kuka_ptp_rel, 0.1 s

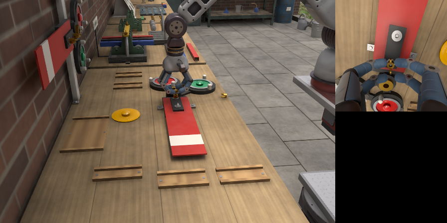R joints 2 44 90 0 46 -14, 903 -17 59, 0 0 -100, 97 22 0, 14, tips 18 -15 130, 18 15 130, -18 15 130, -18 -15 131. Torso joints 404. Base. Camera 1018 1017 522, -7 -88 -47, -100 9 -1

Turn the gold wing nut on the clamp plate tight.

PTP_REL {A1 0.00, A2 0.55, A3 0.10, A4 0.01, A5 -0.66, A6 1.41}
GRIP(9.1)
SET_thumb({thumb_x 0.0, thumb_y 3.0, thumb_z 0.0})
SET_index({index_x 0.0, index_y -3.0, index_z 0.3})
SET_middle({middle_x 0.0, middle_y -2.6, middle_z 0.2})
SET_ring({ring_x 0.0, ring_y 2.6, ring_z -0.1})
